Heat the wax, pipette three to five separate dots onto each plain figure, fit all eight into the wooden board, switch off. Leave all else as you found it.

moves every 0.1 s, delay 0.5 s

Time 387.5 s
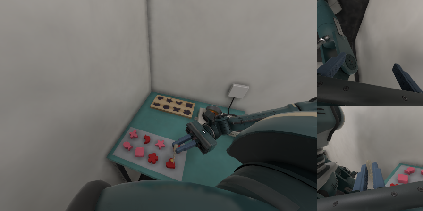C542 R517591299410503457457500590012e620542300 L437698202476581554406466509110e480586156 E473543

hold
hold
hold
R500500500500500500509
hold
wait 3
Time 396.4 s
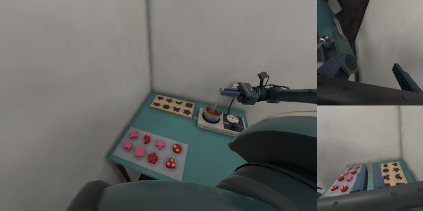C542 R575577364401503516516500599012e624533293 L437698202476581554406466509110e480586156 E473543

R500512500500500500504
R500515500
R499514500
R500508500
R500503500
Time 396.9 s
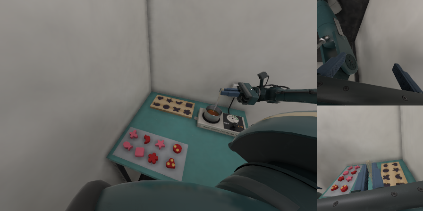C542 R575578364401503516516500599010e624534293 L437698202476581554406466509110e480586156 E473543

hold
hold
R500500500500500500509
hold
R500500500500500500509
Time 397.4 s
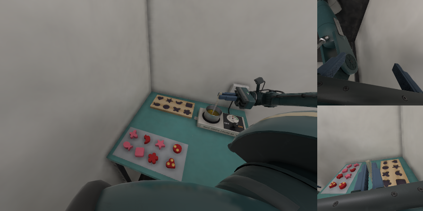C542 R575584364401503516516500599010e622536296 L437698202476581554406466509110e480586156 E473543

hold
R500500500500500500509
hold
hold
R500488500
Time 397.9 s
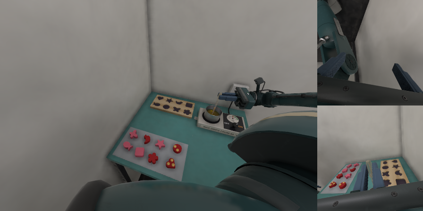C542 R575584364401503516516500599012e622536296 L437698202476581554406466509110e480586156 E473543

R499475499
R493468494
R485469488
R472480477
R460492466
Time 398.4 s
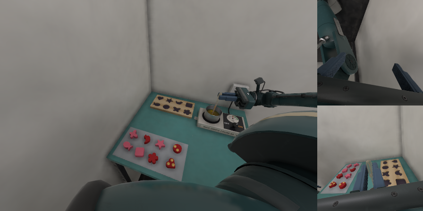C542 R575582364401503516516500599012e623535295 L437698202476581554406466509110e480586156 E473543

R454498460
R454500460e503489481
R455504461500497500500e502496489
R456507462500493500500e501501498
R461513466500487500500
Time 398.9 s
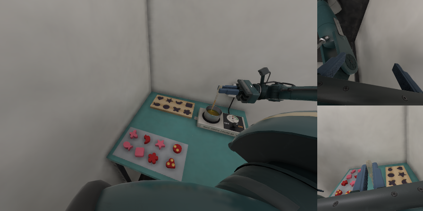C542 R563570354401503516516500599012e626525284 L437698202476581554406466509110e480586156 E473543

R468520472500481500500
R474525476499476500500
R476527478499473500500
R479525481500475500500
R483522484500479500500
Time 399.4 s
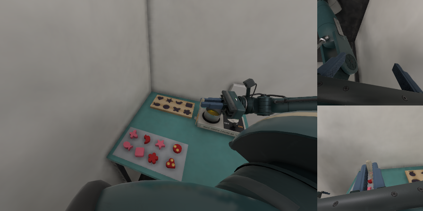C542 R540573333400503506506499600012e627523281 L437698202476581554406466509110e480586156 E473543

R489519490500487499500
R495517495500493499500
R498510497
R499504499
hold
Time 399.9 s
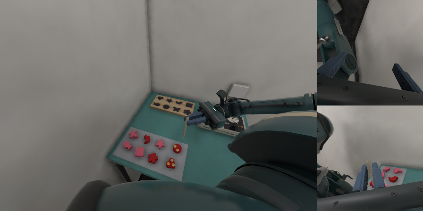C542 R527586322407502462462500593012e621540299 L437698202476581554406466509110e480586156 E473543

hold
R500500500500500500508
hold
hold
hold
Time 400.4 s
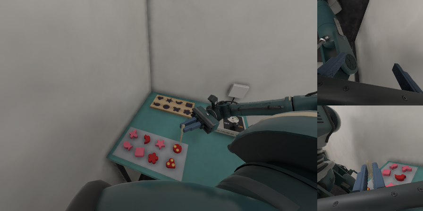C542 R526591320410503457457500590012e619543302 L437698202476581554406466509110e480586156 E473543

hold
R500500501500500500509
hold
hold
hold
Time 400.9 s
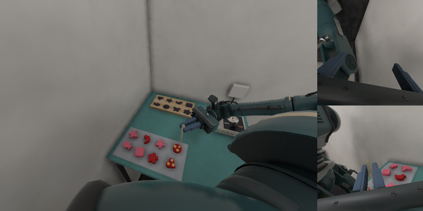C542 R526591320410503457457500590012e619543302 L437698202476581554406466509110e480586156 E473543

hold
R490498501
R478497503
R467499505
R462501506
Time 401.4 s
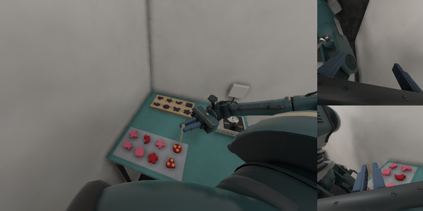C542 R526591320410503457457500590012e619544302 L437698202476581554406466509110e480586156 E473543

R467503505
R475504504
R487503502
hold
hold
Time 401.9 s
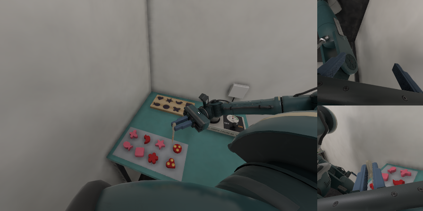C542 R513590322410503456456500590012e614549308 L437698202476581554406466509110e480586156 E473543

hold
R500500500500500500508
hold
hold
hold
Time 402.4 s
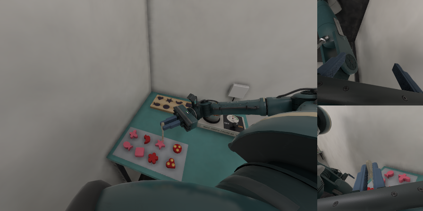C542 R506591323410503457457500590012e611553311 L437698202476581554406466509110e480586156 E473543

hold
R500500500500500500509
hold
hold
hold
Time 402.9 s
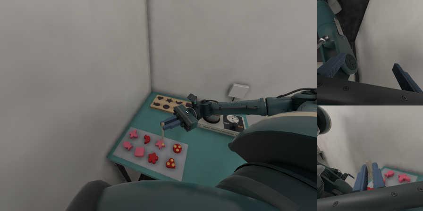C542 R506591323410503457457500590012e611553311 L437698202476581554406466509110e480586156 E473543

hold
R496500500
R491500500
R489500500
R490500499
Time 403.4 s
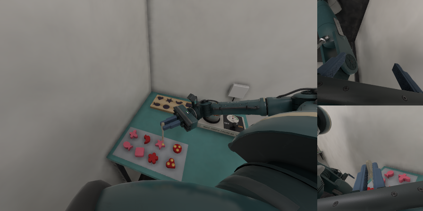C542 R506591323410503457457500590012e611553311 L437698202476581554406466509110e480586156 E473543

hold
R498500500
hold
hold
R500500500500500500508
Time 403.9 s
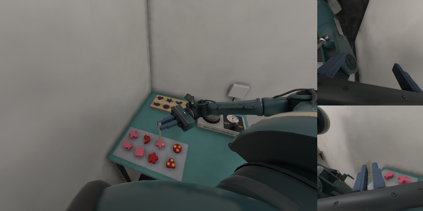C542 R502591323410503457457500590012e609555312 L437698202476581554406466509110e480586156 E473543

hold
hold
hold
hold
R500500500500500500509
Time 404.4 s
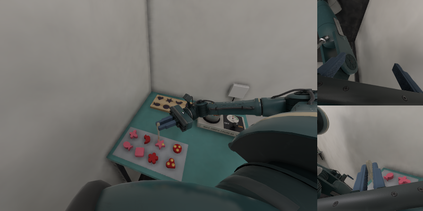C542 R502591323410503457457500590012e609555312 L437698202476581554406466509110e480586156 E473543

hold
hold
hold
hold
R500500505
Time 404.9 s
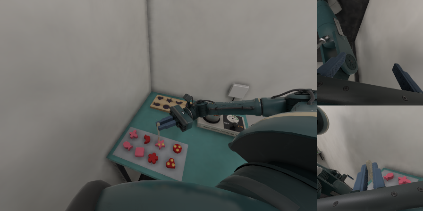C542 R502591323410503457457500590013e609555312 L437698202476581554406466509110e480586156 E473543

R500500509
R499500511
R499500510
hold
hold
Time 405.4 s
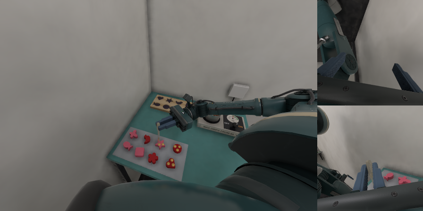C542 R502591324410503457457500590012e608555313 L437698202476581554406466509110e480586156 E473543

R500500500
hold
R500500500500500500508
hold
hold
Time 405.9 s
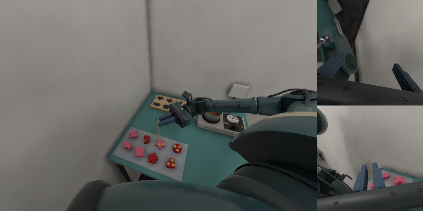C542 R501591327410503457457500590012e607556314 L437698202476581554406466509110e480586156 E473543

hold
hold
hold
hold
hold
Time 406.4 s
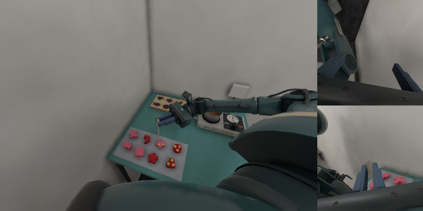C542 R501591327410503457457500590012e607556314 L437698202476581554406466509110e480586156 E473543

R500500500500500500509
hold
hold
hold
hold
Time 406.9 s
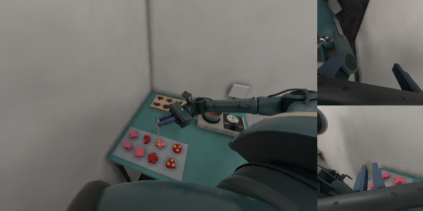C542 R501591327410503457457500590012e607556314 L437698202476581554406466509110e480586156 E473543

R508493504
R517485508
R526475512
R532469515
R536468518500501501500
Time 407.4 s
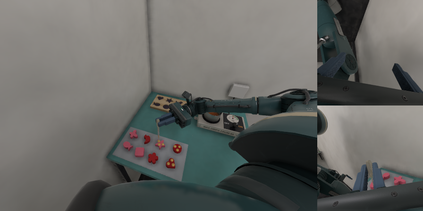C542 R501591327410503457457500590012e607556314 L437698202476581554406466509110e480586156 E473543

R539470519500503501500
R542475521500506500500
R546482523500510500500
R549490523500513501500
R551496524500515501500
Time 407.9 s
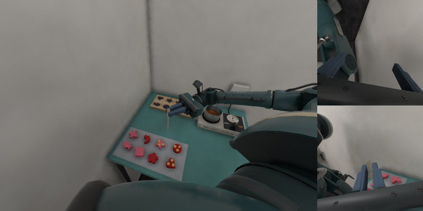C542 R516578334410503457457500590012e614547308 L437698202476581554406466509110e480586156 E473543

R551499525500517500500
R551500526500518500500
R550501525500517500500e506491486
R550501525500517500500e505496488
R546505522500516500500
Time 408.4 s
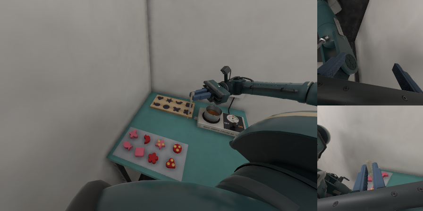C542 R541570347403503476476500597012e622536297 L437698202476581554406466509110e480586156 E473543

R539511518500514499500
R523517511500508499500
R510519505500503500500
R502513502
hold
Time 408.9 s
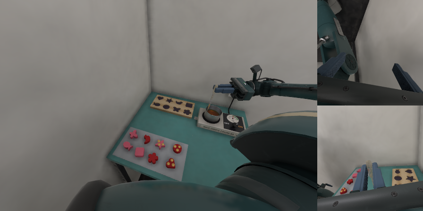C542 R568571360400503508508500600012e625532291 L437698202476581554406466509110e480586156 E473543

hold
hold
R500500500500501500504
hold
R500500500500500500504
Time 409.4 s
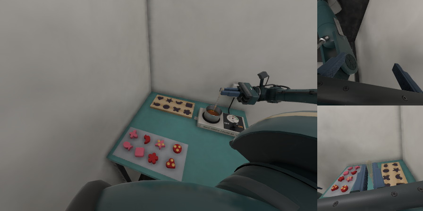C542 R575577364401503516516500599012e624534293 L437698202476581554406466509110e480586156 E473543

R499501500
R499507500500500500504
R500513500
R501515500
R500513500
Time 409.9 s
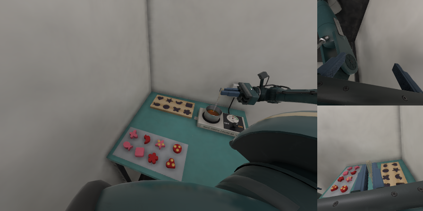C542 R575577364401503517517500599010e624534292 L437698202476581554406466509110e480586156 E473543

R500508500
hold
hold
hold
hold
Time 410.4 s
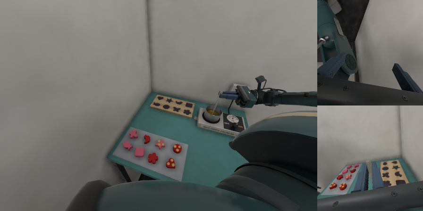C542 R575583364401503517517500599010e623536295 L437698202476581554406466509110e480586156 E473543

hold
hold
R500500500500500500509
hold
R500500500500500500509
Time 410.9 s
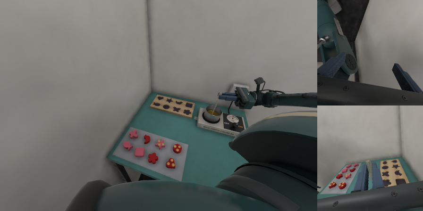C542 R575584364401503517517500599010e623536295 L437698202476581554406466509110e480586156 E473543

hold
R500500500500500500509
hold
hold
R500489500
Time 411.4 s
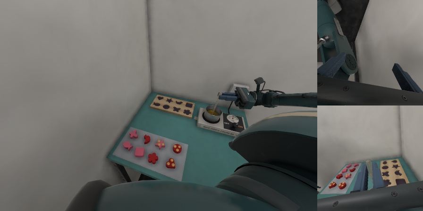C542 R575584364401503517517500599012e623536295 L437698202476581554406466509110e480586156 E473543

R498477499
R493469497
R485469495
R468479490
R453492485
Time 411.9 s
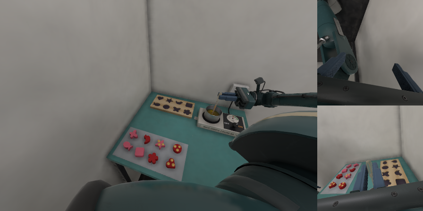C542 R575582364401503517517500599012e623536294 L437698202476581554406466509110e480586156 E473543

R446498482
R445500481
R445500481
R444500481e500508503
R444501481500499500500
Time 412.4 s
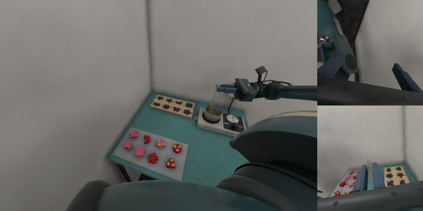C542 R561570359401503516516500599012e626529287 L437698202476581554406466509110e480586156 E473543

R444502481500498500500
R447506482500495500500
R450510482500491500500
R456515484500485500500
R460520485500481500500
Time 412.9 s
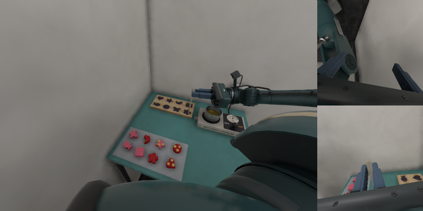C542 R531570348401503516516500599012e625531288 L437698202476581554406466509110e480586156 E473543

R462524486499477500500
R464525486499475499500
R467523487500477499500
R473520489500482500500e465519528
R482518493500488500500e473512520
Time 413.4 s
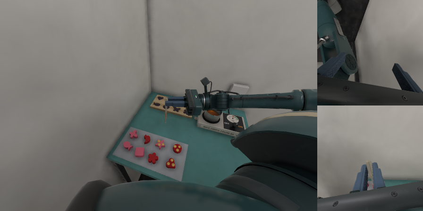C542 R505576339400503495495500600012e617543304 L437698202476581554406466509110e480586156 E473543

R491517497500494500500
R497510499500498500500
hold
R500500500
hold
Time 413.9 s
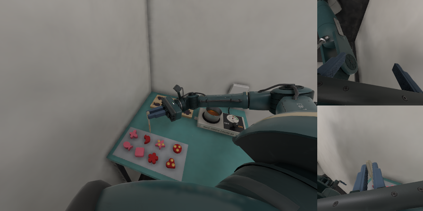C542 R490588333409503459459500591012e599556321 L437698202476581554406466509110e480586156 E473543

R500500500500500500508
hold
hold
hold
hold
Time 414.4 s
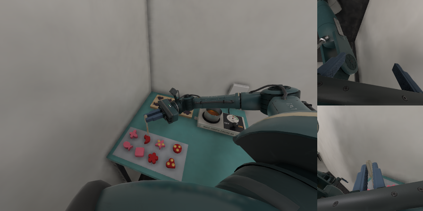C542 R489591332410503457457500590012e597557322 L437698202476581554406466509110e480586156 E473543

hold
R500500500500500500509
hold
hold
hold
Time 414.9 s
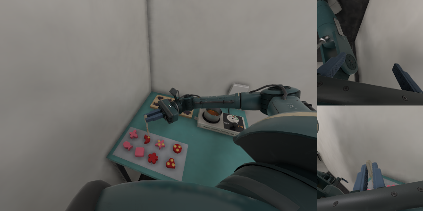C542 R489591332410503457457500590012e597557322 L437698202476581554406466509110e480586156 E473543

hold
R496501502
R492501503
R490501504
R491502504
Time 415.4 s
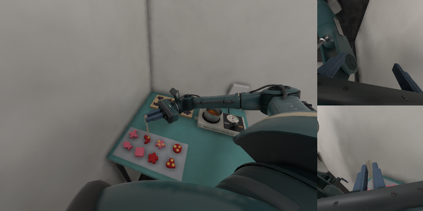C542 R489591332410503457457500590012e597557322 L437698202476581554406466509110e480586156 E473543

R494501502
hold
hold
hold
R501500500500500500508
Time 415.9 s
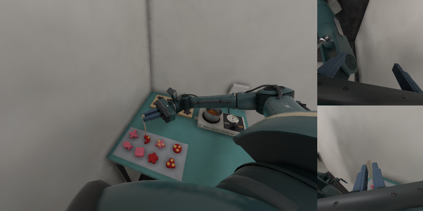C542 R485591334410503457457500590012e594559323 L437698202476581554406466509110e480586156 E473543

hold
R500500500
hold
hold
R500500500500500500509
